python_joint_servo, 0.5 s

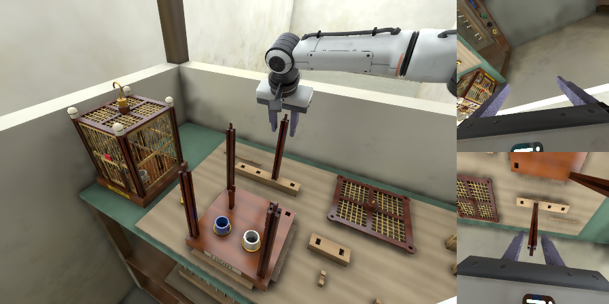R joints 116 48 -120 81 84 -80 86, 589 -426 252, 24 -34 -91, 82 58 -1, 46. L joints 143 82 -90 130 101 -114 65, 341 383 430, 47 18 -87, -35 94 0, 128. Torso joints 406. Base. Head -25 37. Camera 149 -37 590, 72 -34 -60, -42 -91 0
right.servo_j([2.024, 0.830, -2.102, 1.411, 1.465, -1.403, 1.500])
right.gripper.move(0.046)
left.servo_j([2.490, 1.433, -1.568, 2.261, 1.769, -1.986, 1.142])
left.gripper.move(0.128)
torso.move(0.406)
base.move(0.000, 0.000, 0.000)
head.move(-0.434, 0.647)

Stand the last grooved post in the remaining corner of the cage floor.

right.servo_j([1.982, 0.832, -2.104, 1.389, 1.445, -1.362, 1.494])
